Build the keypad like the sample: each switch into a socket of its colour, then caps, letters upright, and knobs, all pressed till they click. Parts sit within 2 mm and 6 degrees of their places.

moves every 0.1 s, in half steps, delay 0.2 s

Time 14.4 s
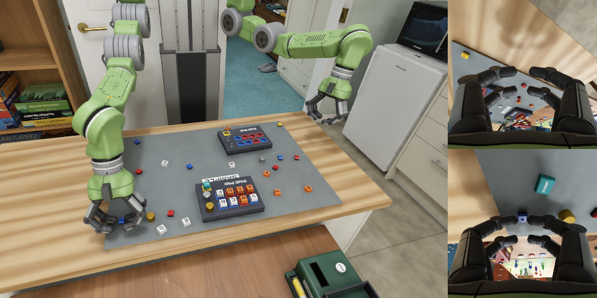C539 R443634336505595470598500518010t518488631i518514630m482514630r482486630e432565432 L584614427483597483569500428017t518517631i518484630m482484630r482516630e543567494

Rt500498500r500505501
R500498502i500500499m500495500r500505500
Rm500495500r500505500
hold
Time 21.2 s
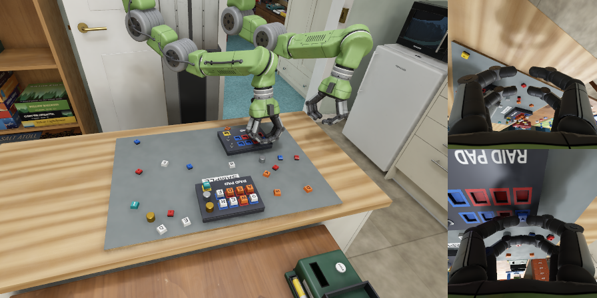C539 R539629417515595472595494532009t518489631i518514630m482505630r482496630e464580475 L584614427483597483569500428017t518517631i518484630m482484630r482516630e544567494

R486536509
hold
hold
R493524507
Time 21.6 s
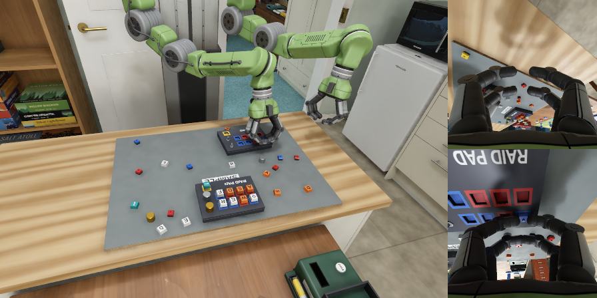C539 R539630417516595472595493532009t518490629i518515630m482505630r482495630e463580475 L584614427483597483569500428017t518517631i518484630m482484630r482516630e544567494

R495512503
R498504502
R500498500
R500498500
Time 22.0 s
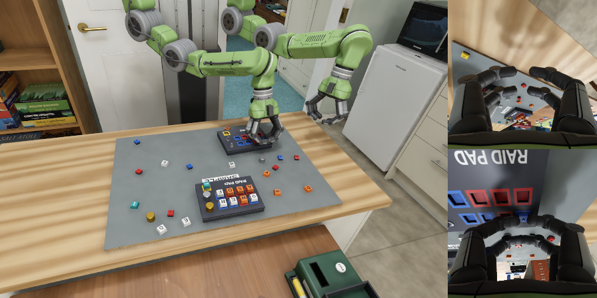C539 R539630417515595473595494532009t518490630i518514631m482505630r482495630e464580475 L584614427483597483569500428017t518517631i518484630m482484630r482516630e544568494

hold
hold
Rt500510493i500483490m500485490r500515490
Rt500500499i500499500m500499500r500501500
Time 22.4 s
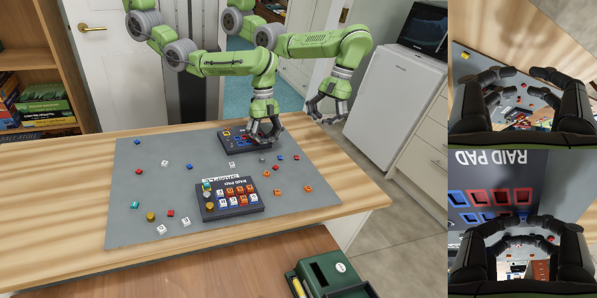C539 R539629418515595473595495532009t518490631i518514631m482505630r482495630e464580475 L584614427483597483569500428017t518517631i518484630m482484630r482516630e544567494

Rt500499500i500501500m500501500r500499500
Rt500498500i500502500m500501500r500499500
Rt500497500i500503500m500501499r500499499
Rt500496500i500504500m500502499r500498499
Rt500494501i500505500m500508500r500491500
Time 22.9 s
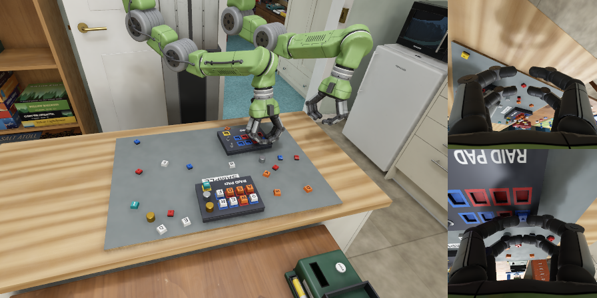C539 R539630417515595473595495532011t518488630i518515631m482507631r482493631e464580475 L584614427483597483569500428017t518517631i518484630m482484630r482516630e544567494

Rt500497500i500503500m500508500r500491500
Ri500500499
Ri500497500
hold
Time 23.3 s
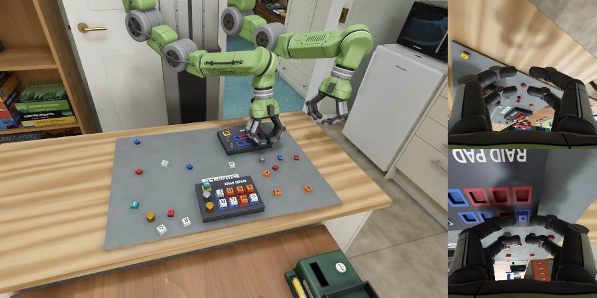C539 R539630417515595473595495532020t518483631i518519631m482515630r482485631e464580475 L584614427483597483569500428017t518517631i518484630m482484630r482516630e544567494

hold
R498490502
R498478502
R503472486500492502500
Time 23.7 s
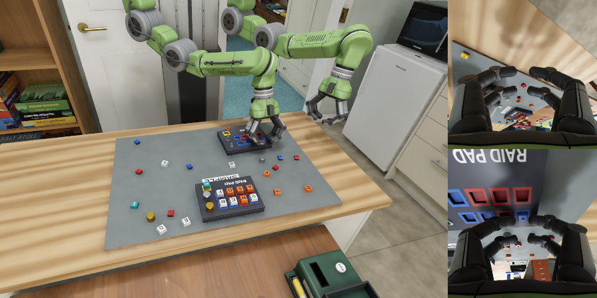C539 R539630417515595473595495532017t518483631i518516631m482516630r482484631e464580475 L584614427483597483569500428017t518517631i518484630m482484630r482516630e544567494

R510472457500478502500
R517482432499468504500
R522494417497462504500
R522506417497460504500
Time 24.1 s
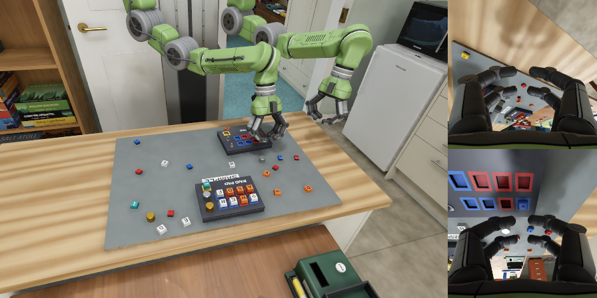C539 R541624411516595474591496542017t518483631i518516631m482516630r482484631e468575469 L584614427483597483569500428017t518517631i518484630m482484630r482516630e544567494

R519512424496462501500
R514518440496468499500
R509522455496476499500
R505526473498486500500
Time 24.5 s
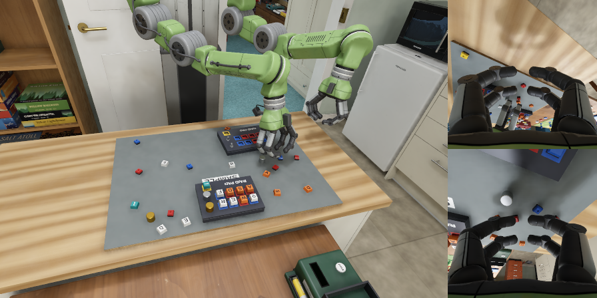C539 R546626394520595478576499565017t518483631i518516631m482516630r482484631e474567457 L584614427483597483569500428017t518517631i518484630m482484630r482516630e543567494

R502526490498494500500
R498522500
R497514504
R498506502
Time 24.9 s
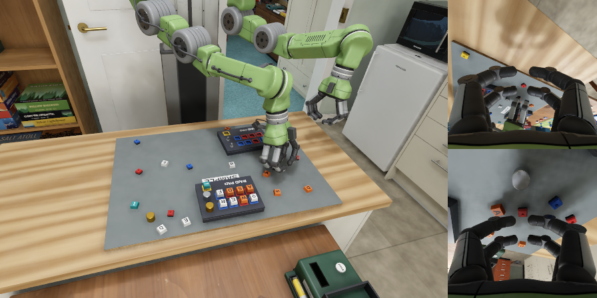C539 R547632389522595479569500572017t518483631i518516631m482516630r482484631e476564454 L584614427483597483569500428017t518517631i518484630m482484630r482516630e543567494

hold
hold
hold
hold
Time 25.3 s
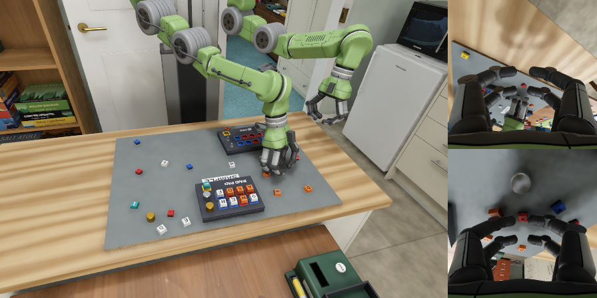C539 R547634389522595478570500572017t518483631i518516631m482516630r482484631e476565453 L584614427483597483569500428017t518517631i518484630m482484630r482516630e543567494

hold
R499498504500498500500t500506500i500494500m500496501r500505500
hold
R499498504500498500500m500495500r500505500
Rt500499500i500499499m500495500r500505500
Rm500495500r500505500
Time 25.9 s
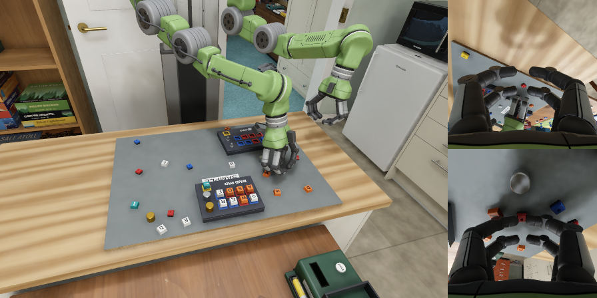C539 R548634389522595479569500573009t518487631i518513632m482512631r482488631e476564453 L584614427483597483569500428017t518517631i518484630m482484630r482516630e543567494

R498500502m500495500r500505500
Rm500495500r500505500
Rt500503498i500495497m500496497r500503497
Rt500504498i500494497r500503496
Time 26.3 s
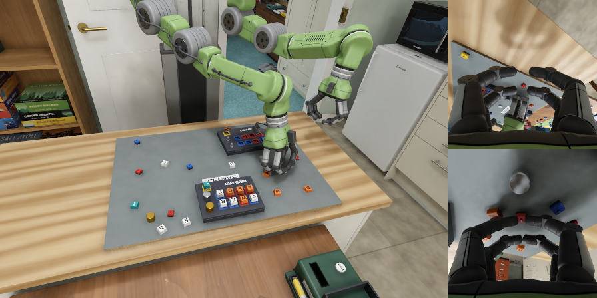C539 R548634389522595479569500573010t518486630i518512630m482507631r482493631e476564453 L584614427483597483569500428017t518517631i518484630m482484630r482516630e543567494

R498496502t500505498i500493497m500495496r500505496
R498486502i500492497
R495474507500502500500
R481464525500510500500r500505498
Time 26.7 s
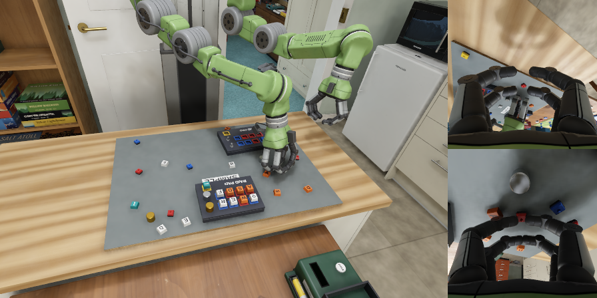C539 R548633389522595479569500573009t518487631i518512631m482506629r482494629e476564453 L584614427483597483569500428017t518517631i518484630m482484630r482516630e543567494

R464458548500520500500t500506497i500491495m500494497r500506497
R445462573500532500500t500507496i500490494m500493496r500507496
R434468589500540500500t500508495i500488493m500491495r500508495
R434480589500540500500t501509495i500487492m500490494r500509494
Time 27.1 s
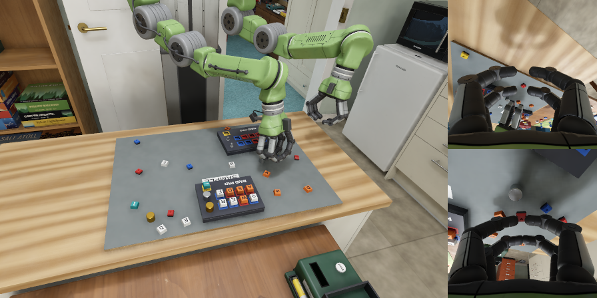C539 R541625398520595476578500563009t518487631i518512631m482506629r482494629e469572462 L584614427483597483569500428017t518517631i518484630m482484630r482516630e543567494

R442490580502536500500i500486492r500510494
R450498570502530502500t500510494i500485491m500489493r500511493
R458504557502526502500
R470512541502520502500
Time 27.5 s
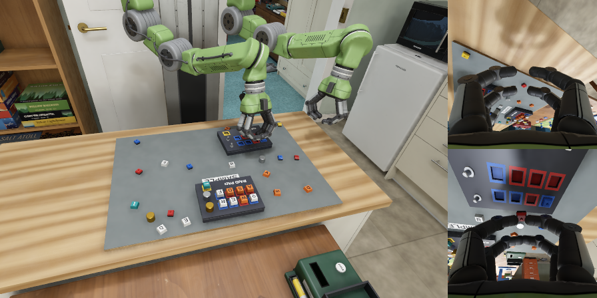C539 R528622415513595471591500540009t519487631i518512631m482506629r482495629e458581476 L584614427483597483569500428017t518517631i518484630m482484630r482516630e544567494

R480516529500512500500
R489514514500506500500
R493512507
R498506502
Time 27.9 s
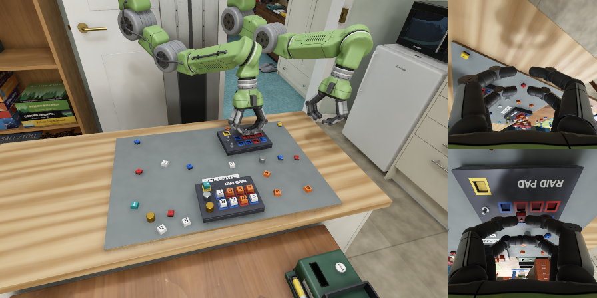C539 R524625421510595470595500531009t518487631i518512631m482506629r482495629e454584480 L584614427483597483569500428017t518517631i518484630m482484630r482516630e544567494

hold
hold
hold
hold
hold
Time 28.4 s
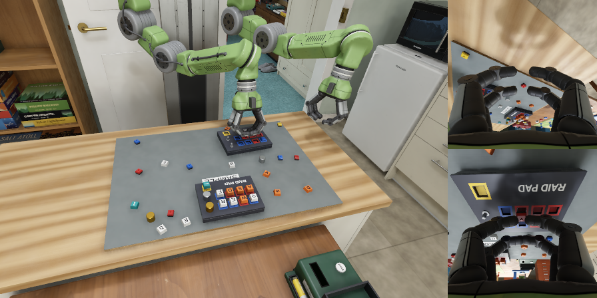C539 R524626421510595471595500531009t518487631i518512631m482506629r482495629e454584480 L584614427483597483569500428017t518517631i518484630m482484630r482516630e544567494

hold
R498502502502500498500
R498506502503502496500
R498508502503502496500
R498508502
R498508502
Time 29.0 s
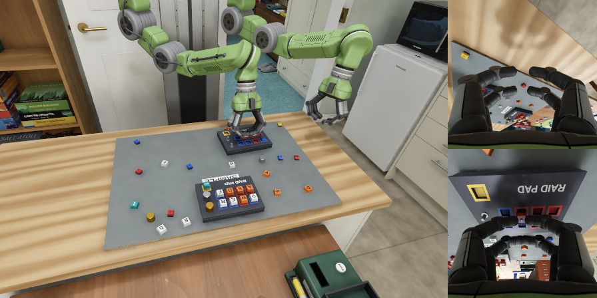C539 R524628421511595472595498530009t518487631i518512631m482506629r482495629e454584480 L584614427483597483569500428017t518517631i518484630m482484630r482516630e544567494

R498508502
hold
hold
hold
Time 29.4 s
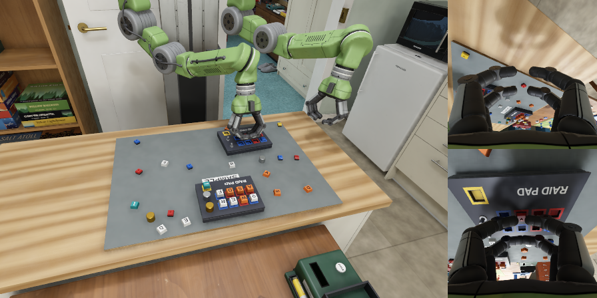C539 R524629421511595472595498530009t518487631i518512631m482506629r482495629e454585480 L584614427483597483569500428017t518517631i518484630m482484630r482516630e544567494

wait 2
R497506504t501515490i500478484m500482487r500517488
R495514505t501520485i500472477m500476480r500524481
R491522506i500471477
R488528510i500470477m500475480r500525481
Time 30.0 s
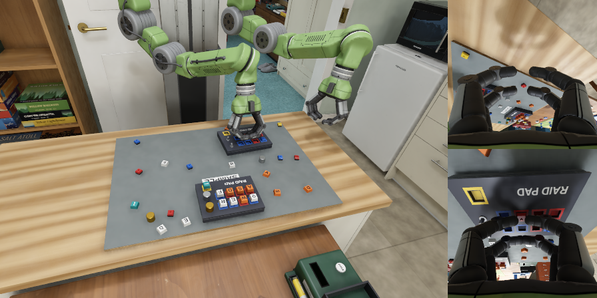C539 R524629421511595472595498530009t519487631i518512631m482505629r482495629e453585480 L584614427483597483569500428017t518517631i518484630m482484630r482516630e544567494

R488530512t499521486r500525480
R487532514
R487534514
R488532512
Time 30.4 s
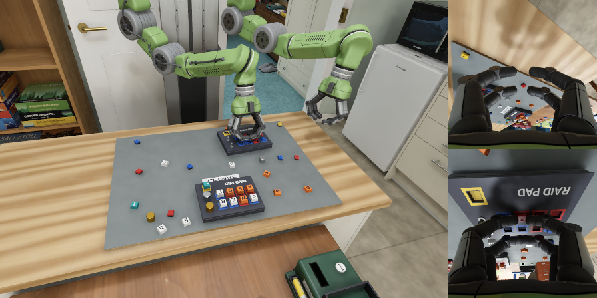C539 R524630421512595472595497530009t519488630i518513630m482505629r482495629e453586481 L584614427483597483569500428017t518517631i518484630m482484630r482516630e544567494

R492522509
R495512507
R497504506
R499498504
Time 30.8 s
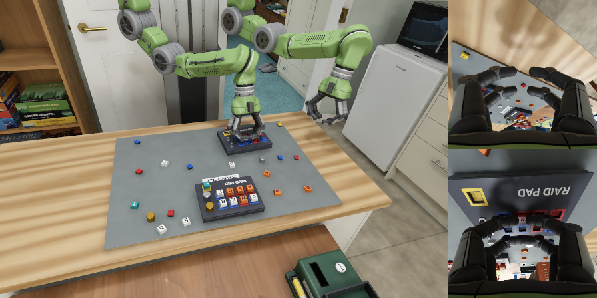C539 R524630421512596473595497530009t519488630i518513631m482505629r482495629e453585480 L584614427483597483569500428017t518517631i518484630m482484630r482516630e544568494

R500498502
hold
hold
hold
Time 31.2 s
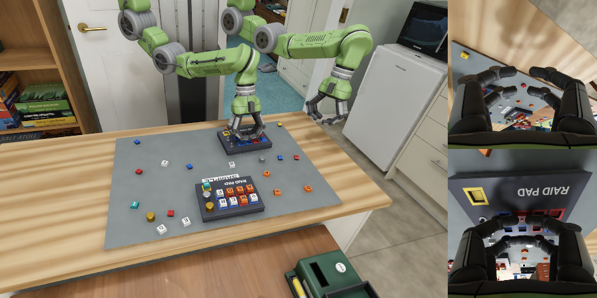C539 R524629421511596473595498530008t519488631i518512632m482505629r482495629e454585480 L584614427483597483569500428017t518517631i518484630m482484630r482516630e544567494

Rt499516488i500476482m500480485r500520485
Rt500506497i500491495m500492496r500508496
Rt500499500i500500501m500500501r500500501
Ri500501500m500501500r500499500
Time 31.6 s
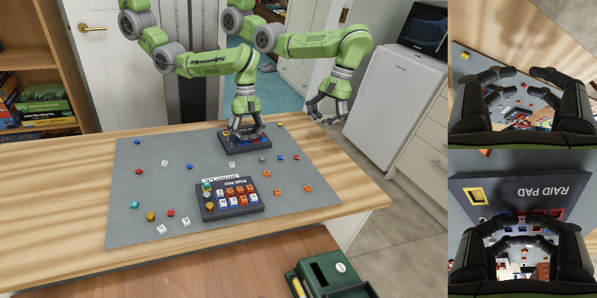C539 R524629421511596473595498530008t519488631i518512632m482505629r482495629e454585480 L584614427483597483569500428017t518517631i518484630m482484630r482516630e544567494

Rt500498500i500503500m500501499r500498499
Rt500497500i500504500m500502499r500498499
Rt500494500i500506500m500507500r500493500
Rt500494500i500504499m500508500r500492501
